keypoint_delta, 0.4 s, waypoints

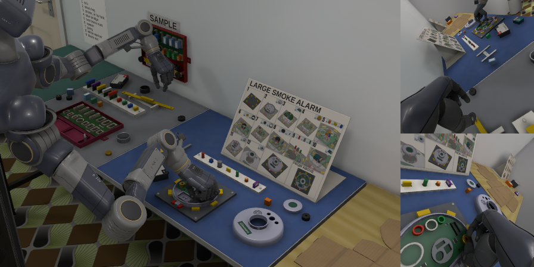R 4 1049 1289, 5 100 -1, 97 -5 -26, 3, tips 12 34 107, 18 59 108, 7 45 63, -11 43 56, -22 42 51. L -162 954 1878, 0 100 0, -70 0 72, 12, tips 15 -28 124, 15 -65 125, 7 -44 74, -10 -40 66, -21 -39 59. Base. Camera 1070, 0 53 85, 100 1 0

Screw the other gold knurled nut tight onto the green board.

R500503502493500502508499498t500494501i499506500m500500501r500500501l500500500 L501501501502499496496499503t500500500i499500500m500500499r500500500l500500500 B500500500
